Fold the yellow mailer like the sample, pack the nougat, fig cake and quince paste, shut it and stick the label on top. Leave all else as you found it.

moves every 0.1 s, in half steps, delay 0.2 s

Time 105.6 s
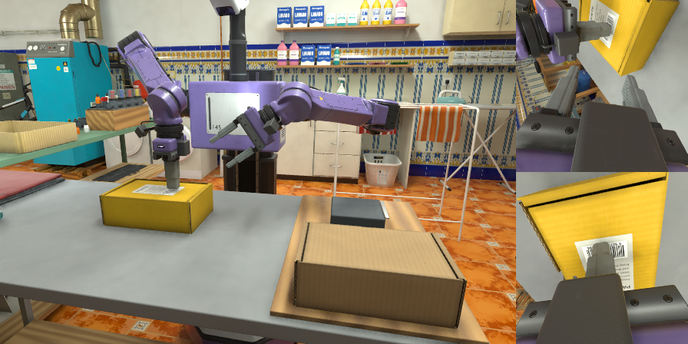C516 R445573462500600500479500402000e407484528 L476548455417556497556582488060e590530504

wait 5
L500502497
hold
hold
hold
R494474503501500499510
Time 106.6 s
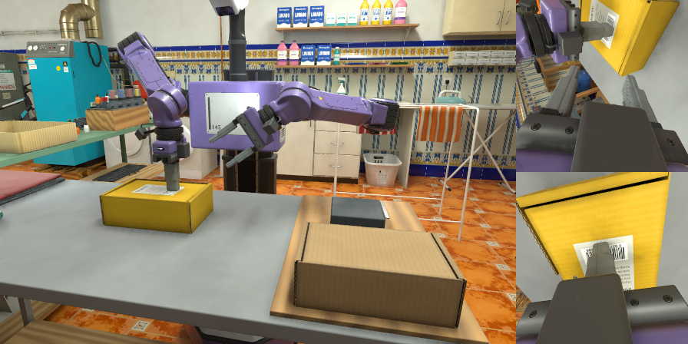C516 R445573462500600499479499402000e407484528 L476548455417556497556582488060e589530503

R486440508501500499518e480478522
R456418518500500497500e453464544
R425422535499500496517e428462558
R398438545499500493500 L499498501
R385450549500500492516
R385456549500500492500
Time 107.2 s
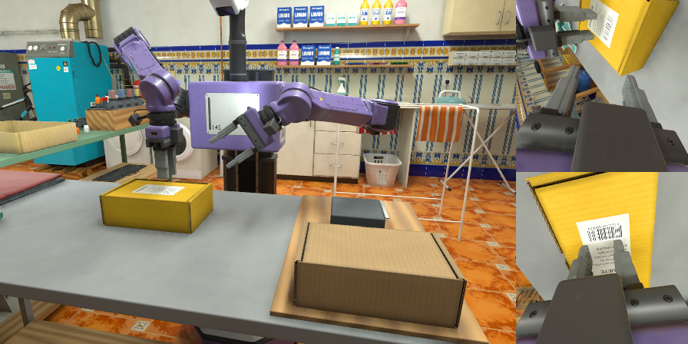C516 R437561465502600499479499402035e397477537 L476548455417556497556582488060e590530504

R389458547500500492509
R405462543
R425470535500500494500
R453482521
R477492508
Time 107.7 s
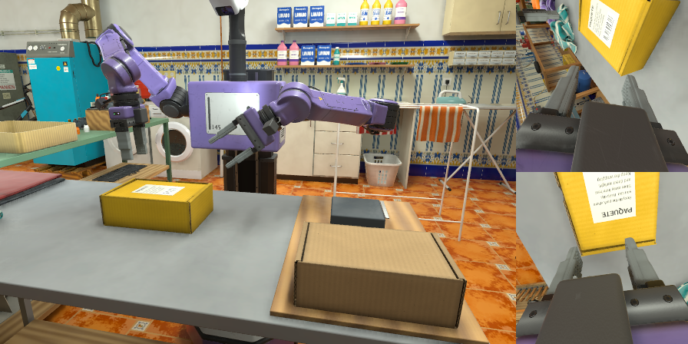C516 R414552475508600498479500402060e380475553 L476548455417556497556582488060e589530503

hold
hold
hold
hold
hold
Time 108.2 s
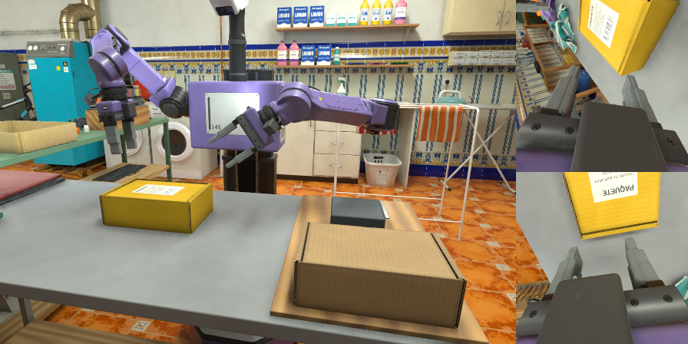C516 R410551477509600498479500402060e378475555 L476548454417556497556582488060e589530503

hold
hold
hold
hold
hold
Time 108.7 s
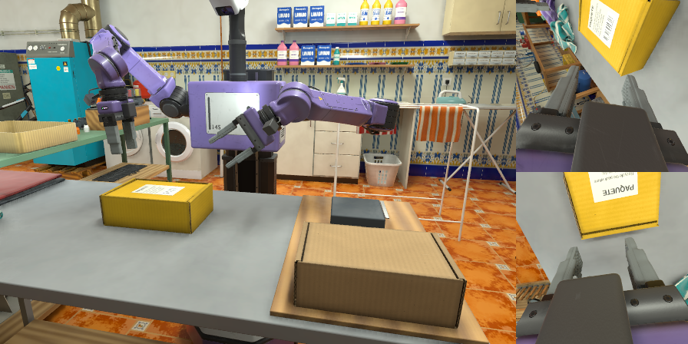C516 R410551477509600498479500402060e378475555 L476548454417556497556582488060e589530503

hold
hold
hold
hold
hold
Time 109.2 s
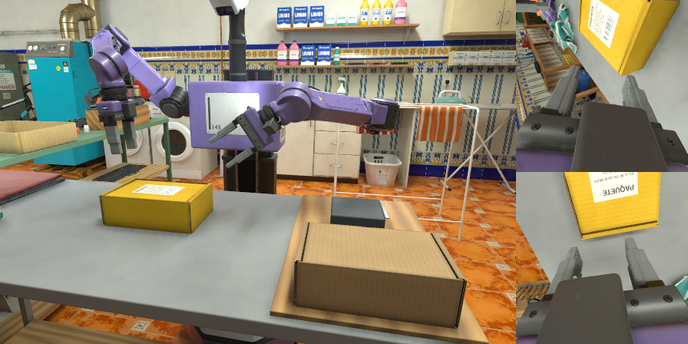C516 R410551477509600498479500402060e378475555 L476548455417556497556582488060e589530503

done
